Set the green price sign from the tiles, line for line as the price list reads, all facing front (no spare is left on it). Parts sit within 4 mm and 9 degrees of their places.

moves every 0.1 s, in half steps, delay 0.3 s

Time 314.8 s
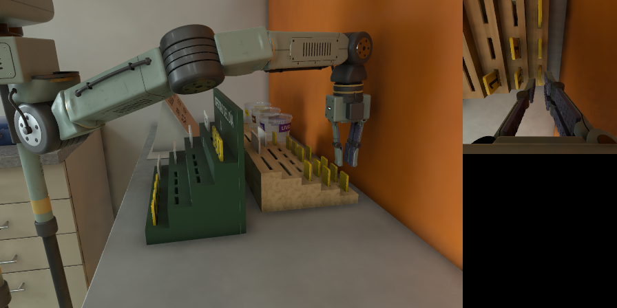C518 R565570440502600500599498513016e484510398

R500516500
R500508500
hold
hold
hold
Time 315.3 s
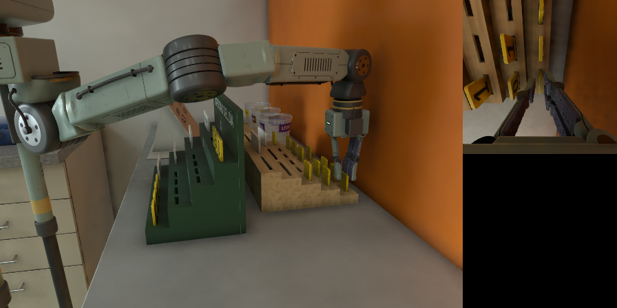C518 R565578440502600500599498514016e484514397

R500500498500500500484
hold
R500500500
hold
hold
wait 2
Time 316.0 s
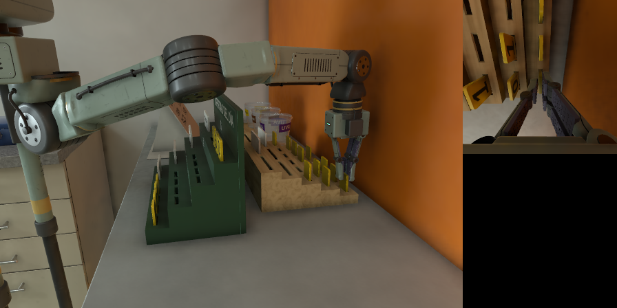C518 R565578440502600500599498514005e484514397

hold
R500498500
R500496500
R500484500
R500470500
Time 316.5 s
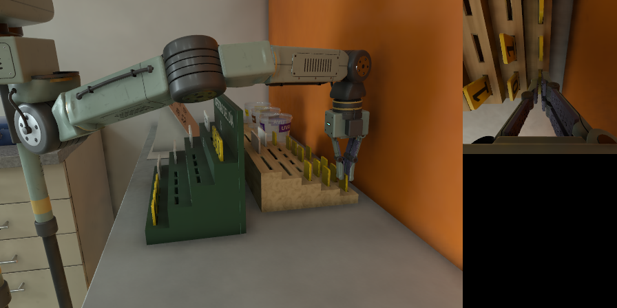C518 R565578440502600500599498514004e484514397

R500450500
R500432500
R494430499500502500500
R485446495500506500500
R471450490500522500500e483480476
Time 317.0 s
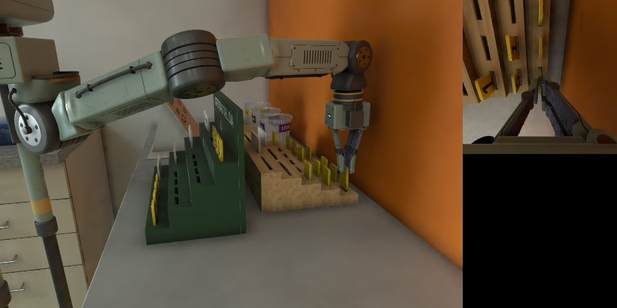C518 R565572440502600500599498514004e484511398

R460442487502544502500e478484467
R450434487502558502500e473482462
R447436491500564502500e475488464
R448442495500564500500e472480470
R447448497502564502500e473480474
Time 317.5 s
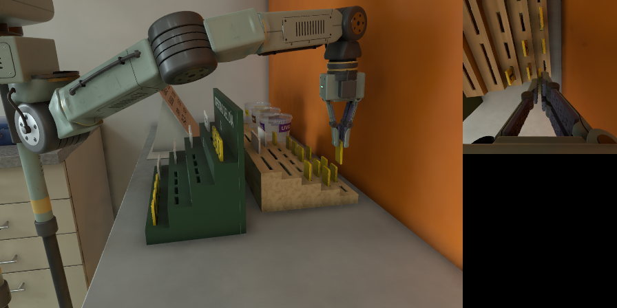C518 R559555438502600501600498497004e480505394

R447448499502566502500e474482476
R449452501502564502500e478488477
R448456503502564500500e478488479
R448458503502564502500e475484481
R448458505502564502500e481488484
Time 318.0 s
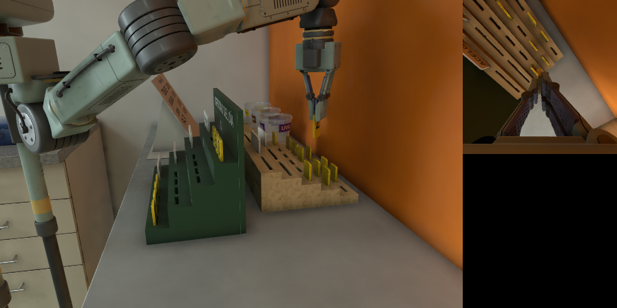C518 R545539437502600500581498441004e472499386

R445458507502566502500e477484485
R447464507502564502500e478488487
R447464509502564500500e480488488
R447466509502562500500e476482489
R445466509502562502500e482488490
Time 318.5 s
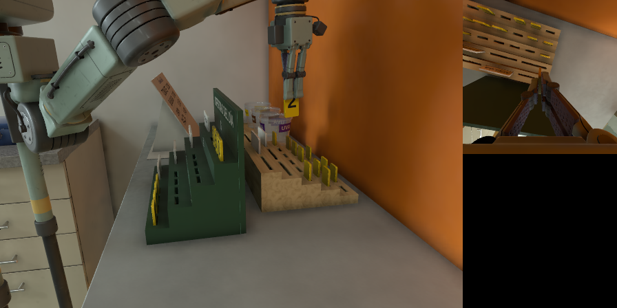C518 R532529438503600500539499408004e466495380

R443466510502564502500e482488490
R442470512502564502500e484492490
R440472512502564502500e475484491
R436474513502564502500e475484491
R434478513502564502500e478490489
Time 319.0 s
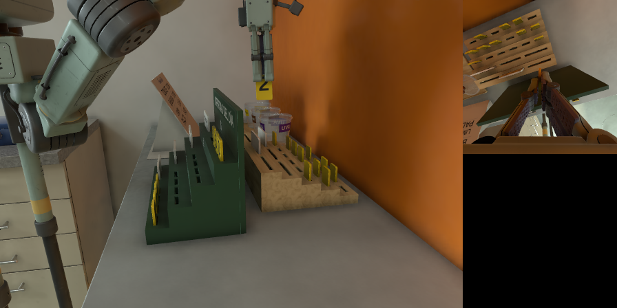C518 R516518441503600500475501403004e460491377

R432484512502564500500e485500485
R434500511502560500500e479498483
R441518508502556502500e482506480
R454542505504556503500e485514476
R469566504504558503500e477510473
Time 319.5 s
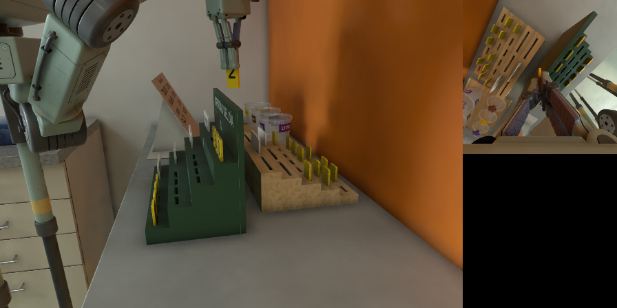C518 R500512444503600500428502430004e454489374

R479580502502548502500e477508475
R490580500502528500500
R498572500502512500500
R500560500
R500544500
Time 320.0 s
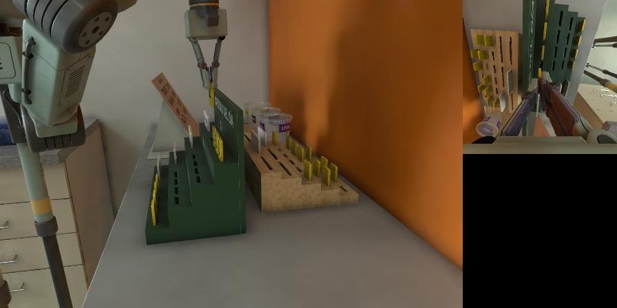C518 R488522445503600500403503476004e448490368

R500528500
R500516500
hold
hold
hold
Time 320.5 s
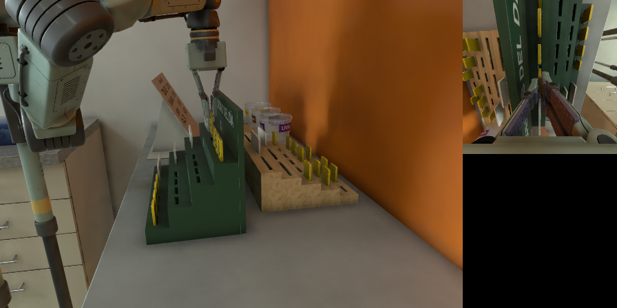C518 R487539445502600501401502484004e448494364

R500502500
R500504500
R500508500
R500510500
R500510500
R500510500
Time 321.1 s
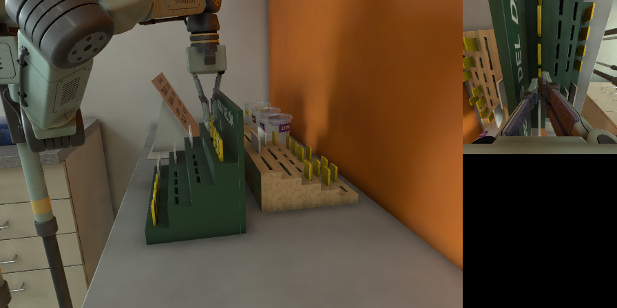C518 R487541445502600501401503484004e448495364

R500512500e509512498
R500512500e515520497
R500510500e517524495
R500510500e517524497
R500512500e513520499
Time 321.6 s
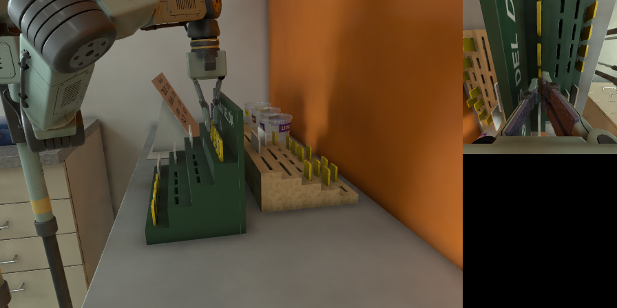C518 R487544445502600501401503484004e448496364

R500512500e506512499
R500500500
hold
hold
hold
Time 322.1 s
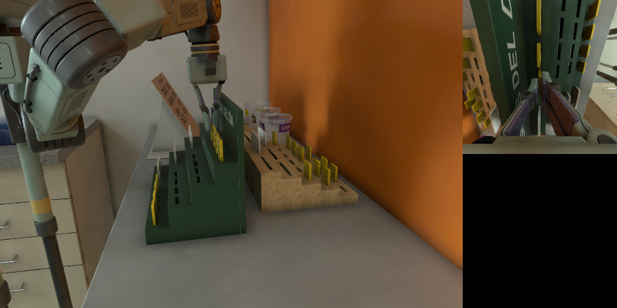C518 R487546445503600501401503484004e452501363

hold
hold
R500500500500500500510
hold
hold
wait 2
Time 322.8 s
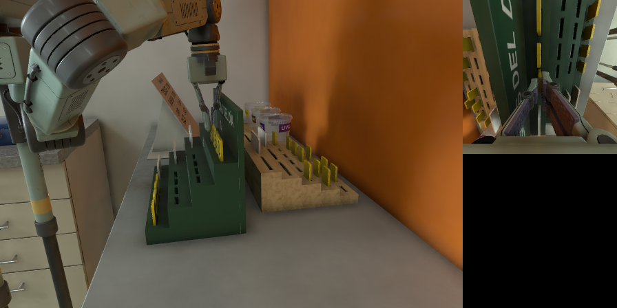C518 R487546445502600501401503484007e452501363

R500498500
R500496500
R500484500
R500468500
R500470500
R500484500
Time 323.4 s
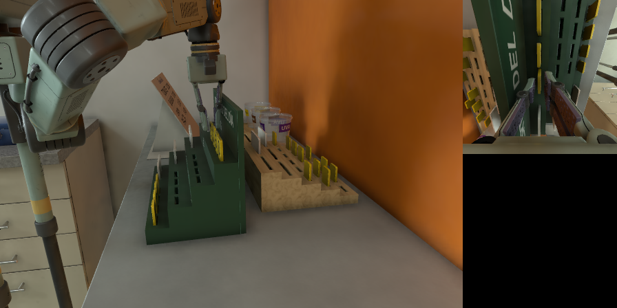C518 R487545445502600501401503484016e452501363

R501492486
R500490463498498500500
R500486434498488500500
R503480409500472500500
R505478389500456500500e443540449
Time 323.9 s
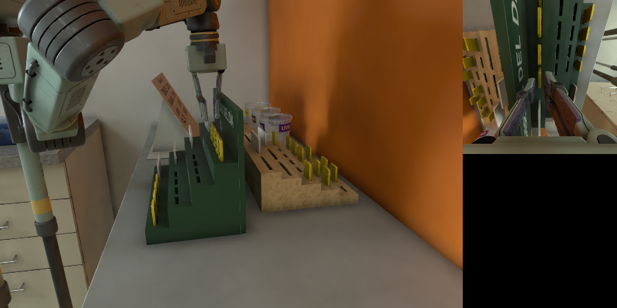C518 R487540444503600501401503484016e450499363

R508478375498448500500e422522453
R508478373496444501500e409496465
R511476371496440501500e411488475
R514478376496438499500e419480487
R518480377498436500500e432482494
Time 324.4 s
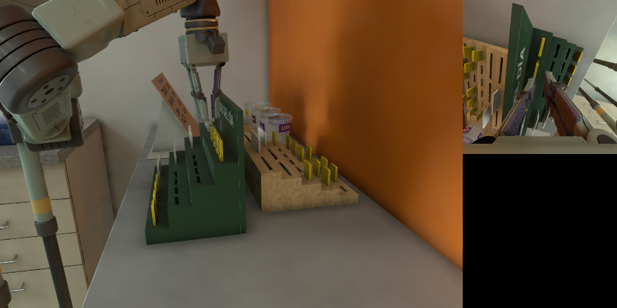C518 R488535419503600501410503457016e436507351

R520482375496436499500e456494495
R525484383496438499500e474494499
R532486386496436501500e492494500
R540488388496436499500e510496502
R550496406498440500500e528502504
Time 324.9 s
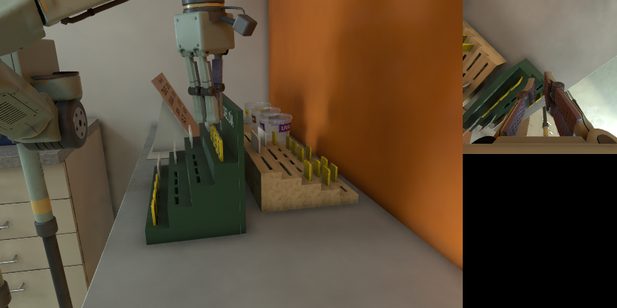C518 R492529385502600501448502414016e417504347

R560502427496446499500
R569510462496452499500
R573520495496454499500e565508514
R575528530496452499500e559492523
R579534560496442499500e564494526
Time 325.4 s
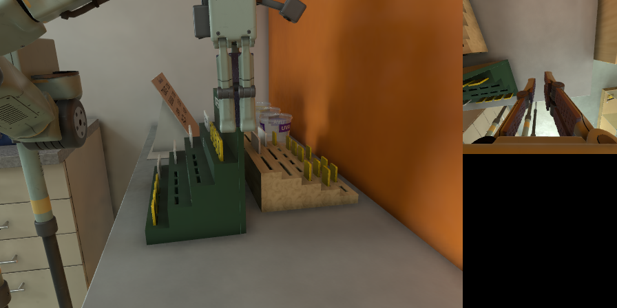C518 R503526359502600501502501400016e422505347

R575536581498438500500
R568540592498438498500
R561542599498436498500
R554538601498438500500
R553540605500438500500
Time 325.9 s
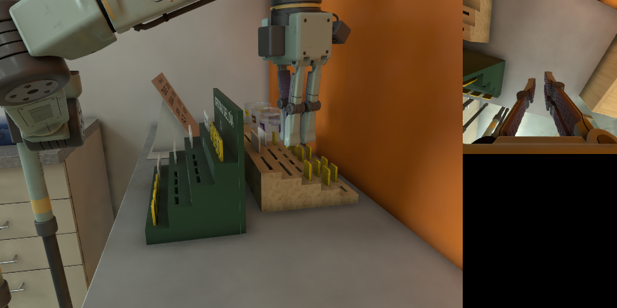C518 R523534368500600500549500413016e439506353

R552542611500436500500
R550544613500438500500
R546542612500442498500
R542542611500444498500
R542542611500446500500
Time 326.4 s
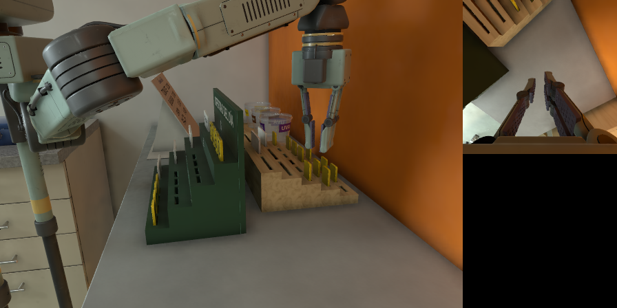C518 R536544392500600500587500450016e458512362

R537542606500454500500
R532540593500468498500
R525534575500482498500
R520526561
R512520539
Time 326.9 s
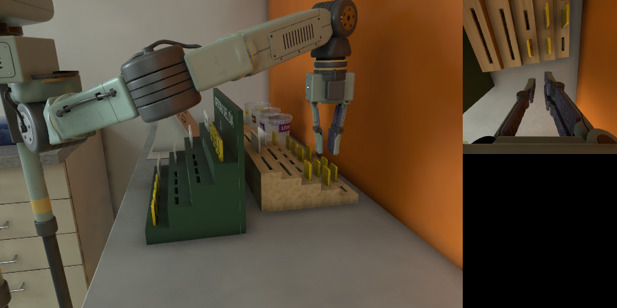C518 R549557425500600499600500505016e476517378

R505512515
R502510502
R500516500
R500516500
R500508500
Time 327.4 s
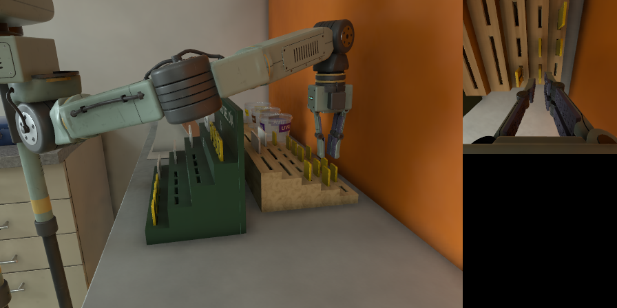C518 R554563439500600499599500513016e482520387

hold
hold
hold
Re494478501
Re489454504
Re486444507
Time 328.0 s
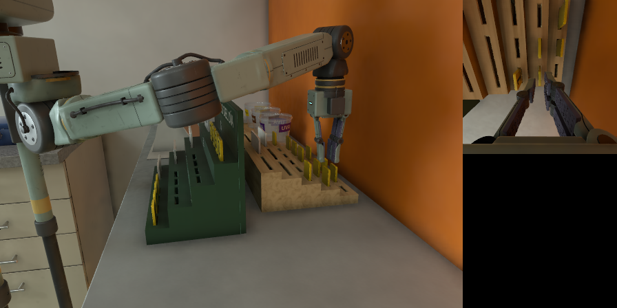C518 R554566439501600500599499513016e482522386

Re486446509
Re488454510
hold
hold
hold
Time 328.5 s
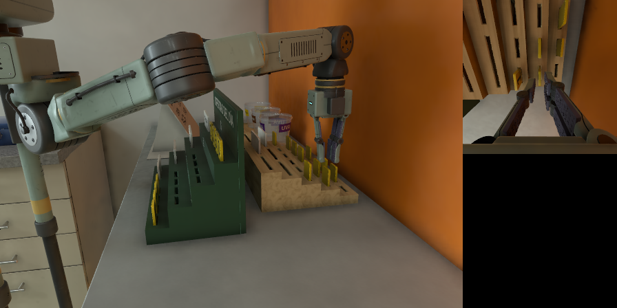C518 R554566439501600499599499513016e479511388

hold
R500512500500498500500
R500524500502498502500
R500530500
R500528500
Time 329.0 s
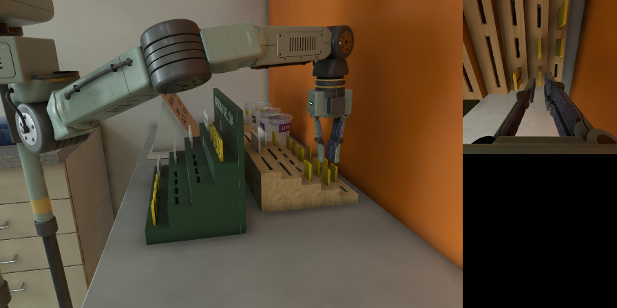C518 R554566439501600500599499513016e478508388

R500522500
R500516500
hold
hold
R500500498
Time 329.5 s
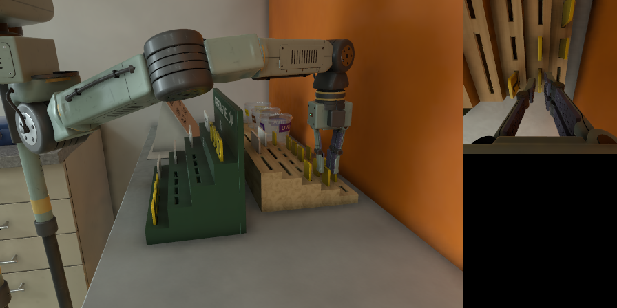C518 R554572439500600500599500514016e479512388

hold
R500500500500500500484
hold
hold
hold
hold
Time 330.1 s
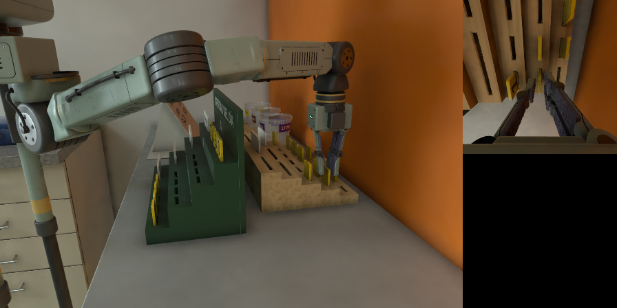C518 R554574439500600500599500514015e479512387

hold
hold
hold
hold
R500498500
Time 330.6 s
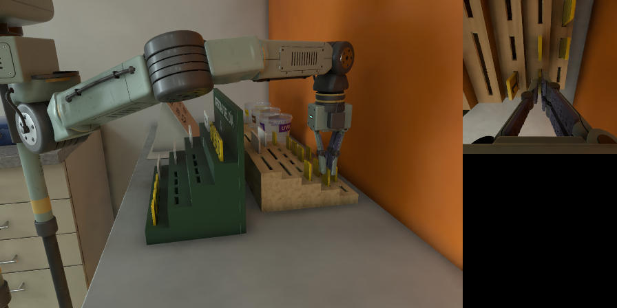C518 R554574439500600500599500514004e479512387

R500492500
R500478500
R500462500
R500442500
R498424500500502500500
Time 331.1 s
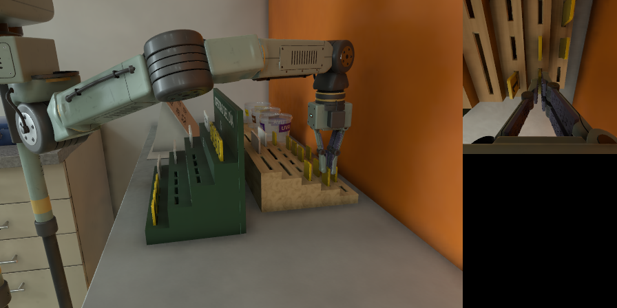C518 R554572439500600500599500514004e479512387

R489420494500512500500e490478500
R479426483500524500500e482478488
R470434467500542500500e472470478
R464440458500554502500e470480469
R464446449500560502500e467482464
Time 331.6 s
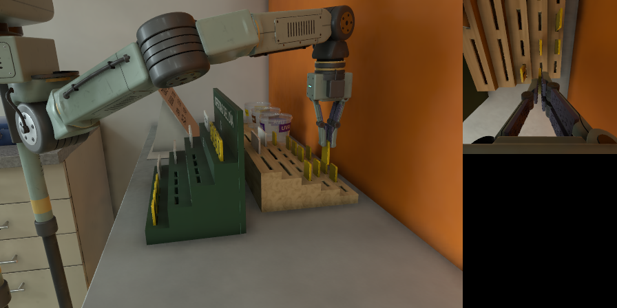C518 R552555438500600501600500508004e478506389

R464452445500562502500e461480463
R466458446500562502500e467490464
R464462445500562502500e465492464
R467468444500562502500
R466470446500562502500e461488469
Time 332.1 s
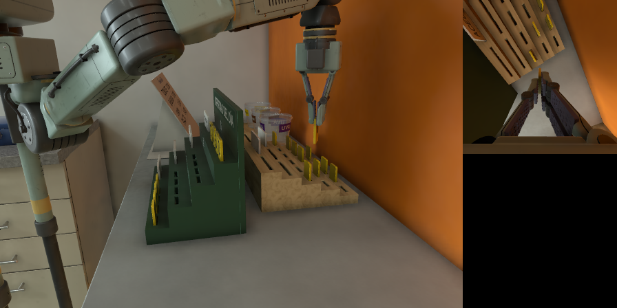C518 R543540425500600500590500457004e468499380

R464470445500562500500e464496466
R464474449500560500500e460492469
R462476449500562502500
R461476453500562502500e458490475
R457478454500562500500e460500469
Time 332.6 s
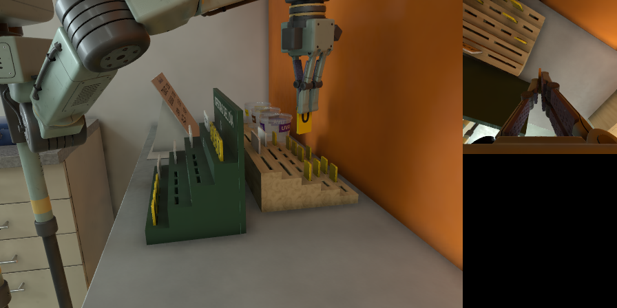C518 R533531410501600500552500414004e458497371

R454480456500562500500e460508467
R449482459500562502500e462512467
R446486466500560502500e468524467
R440488473500560502500e466526466
R435490480500562502500e462522467
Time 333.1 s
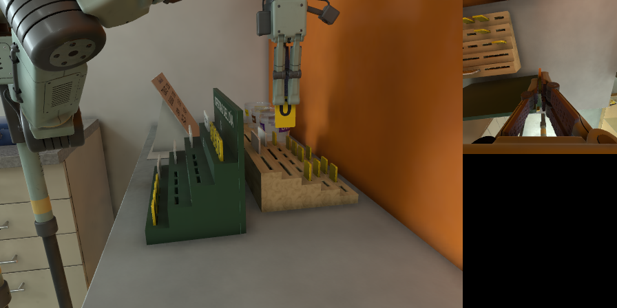C518 R522525398501600500495500400004e446495362

R432494492500562502500e459514473
R430502504500562502500e458516475
R429508516502562502500e457512479
R433514527502560502500e459506483
R435524535500562502500e462504486
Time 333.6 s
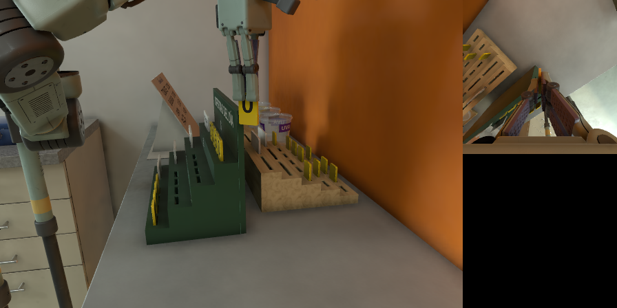C518 R504522393501600499441500419004e435501353

R440534543500560500500e466504489
R448548544502560500500e461498492
R456562542504556501500e467502493
R473568529502534502500e477508491
R486570518e488516489
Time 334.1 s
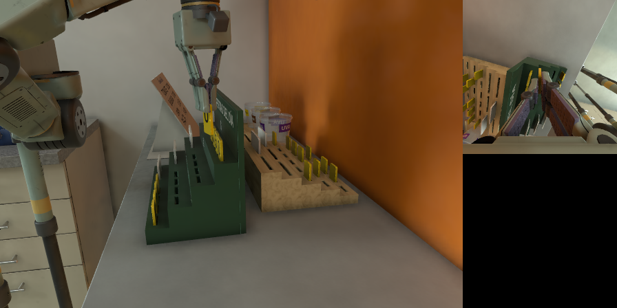C518 R487529401501600499407501464004e424503349

R494560507
R500548502
R500534500
R500522500
hold
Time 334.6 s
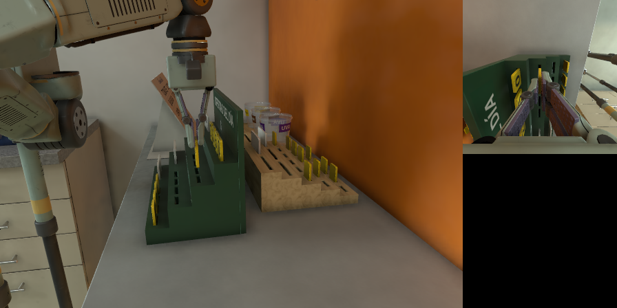C518 R482546406500600499401500484004e418505347

R500502500
R500500500
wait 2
R502502500502500498500
R502506500502502498500
R500510500
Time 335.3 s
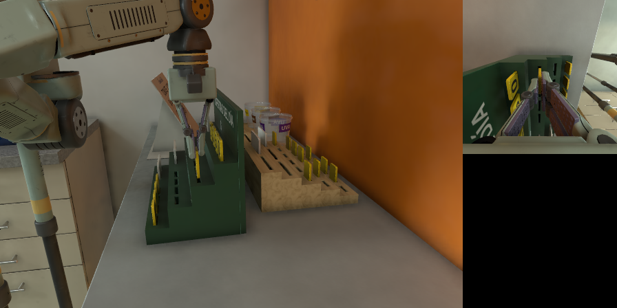C518 R482550406500600499401500484004e418507346

R500510500
R500510500
R500512500
R500512500
R500512500
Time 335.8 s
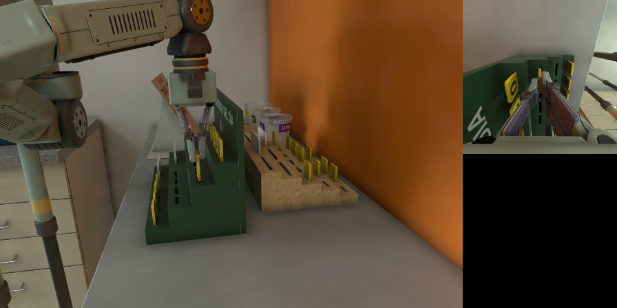C518 R482552407500600500401501485004e418508345

R500510500
R500510500
R500510500
R500510500
R500500500
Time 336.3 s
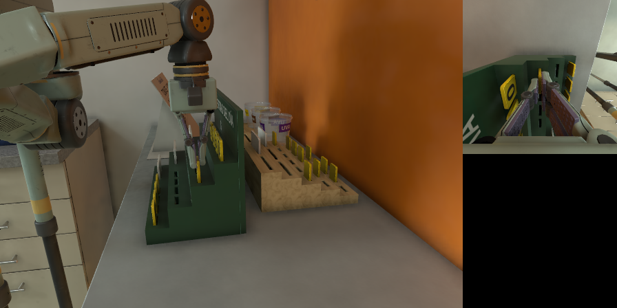C518 R482555407500600500401500485004e418510345

hold
hold
hold
hold
hold
R500500500500500500510
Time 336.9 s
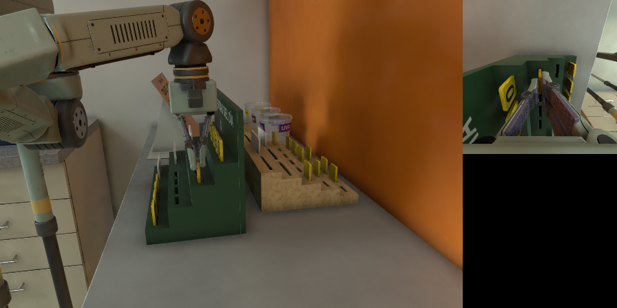C518 R482556407500600500401501485004e417510345

hold
hold
hold
hold
R500498500
R500494500
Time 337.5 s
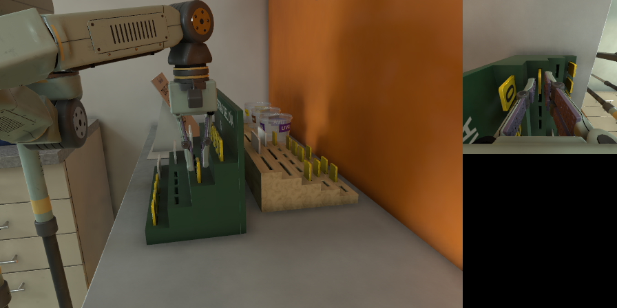C518 R482556407501600500401501485016e417510345

R500480500
R500466500500498500500
R500446508500490500500
R501428516500480500500
R503420533500464500500
R508418549500448500500
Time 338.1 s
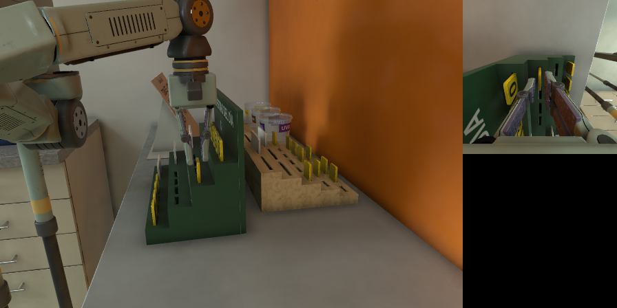C518 R482551407501600500401501484016e417508345

R513428562500438502500
R519440567500436502500e586484537
R526452571498436500500e591488544
R530462572500438500500
R534468573500436500500
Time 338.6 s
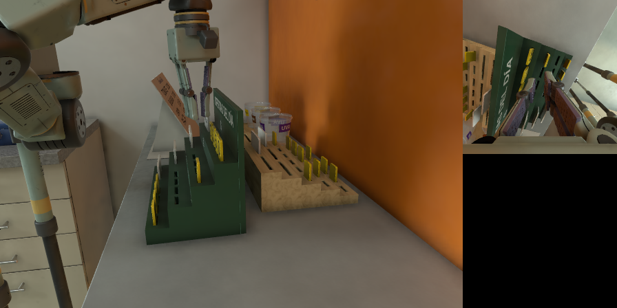C518 R483531417500600501414501449016e429501351

R537476569500438500500
R539482567500438500500
R541486566500438498500
R544492564500438498500
R546494565500438498500
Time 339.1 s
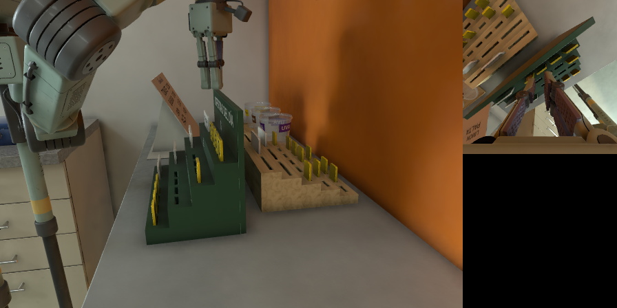C518 R492520436500600500457500410016e452498365

R546498563500438500500e550502562
R548502563500436500500e544498562
R551506560500438498500e539500559
R553508560502438498500e538504561
R551512558502440498500e534508560
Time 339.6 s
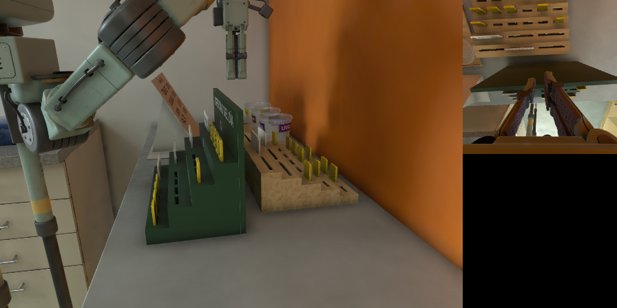C518 R504518453499600500515500401016e469499382

R553514560500436498500e533510564
R555518561500436498500e531512566
R557520559500438498500
R557524557500438498500
R559530559502438498500
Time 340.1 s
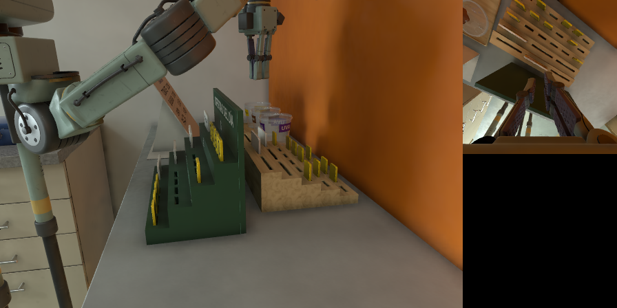C518 R517520469499600500567500426016e480501399

R561536562502438498500
R561540560500438498500
R561550558501440496500
R554556552501448496500
R541558539500464498500
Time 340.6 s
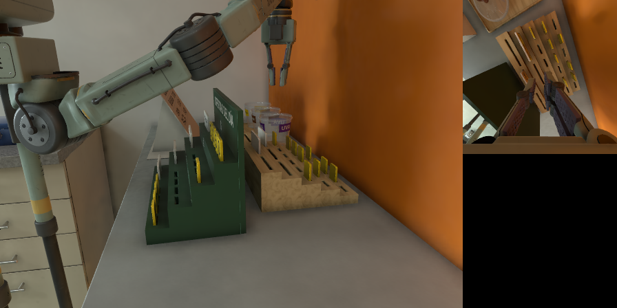C518 R533527486499600500597501475016e487505419

R527558526
R514546511
R505534503
R500518500e499502484
R500508498
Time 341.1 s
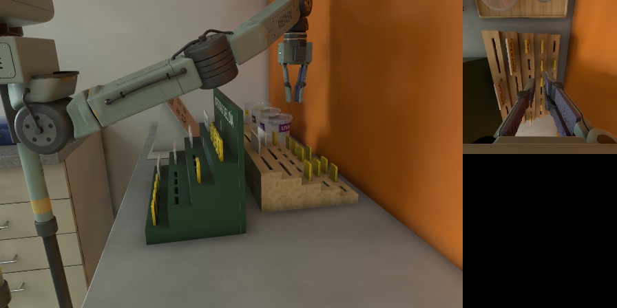C518 R545542498499600499599501514016e490512435

hold
R500500500
hold
Re495488495
Re489468494
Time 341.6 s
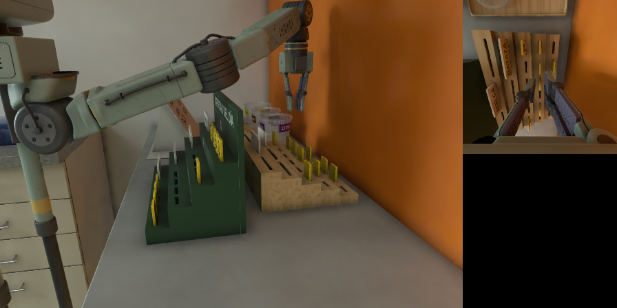C518 R545546498500600499599500514016e490514433

Re484458497
Re482456498
Re482458500
Re481458504
Re480460508
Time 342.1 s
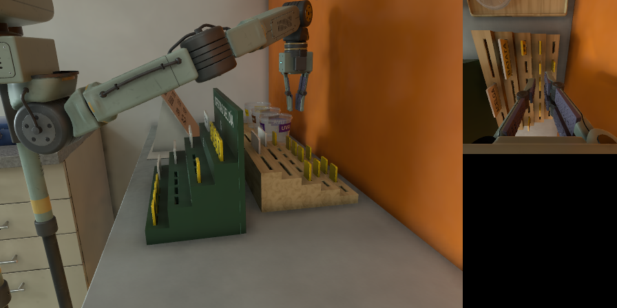C518 R545547498500600499599500513016e488508432

Re479462510
hold
hold
hold
R500514500
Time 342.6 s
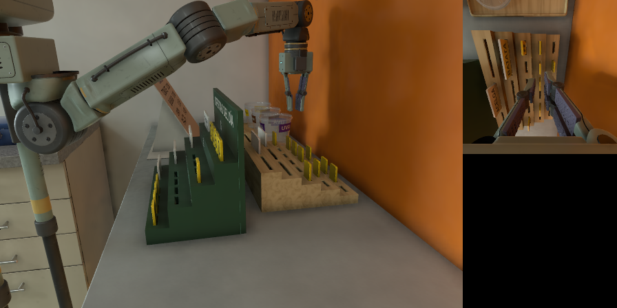C518 R545546498500600499599500513016e483497434

R500530500e509520486
R500544500502500500500e517532479
R502552498e519538477
R502558498e521546478
R500562500e521546480
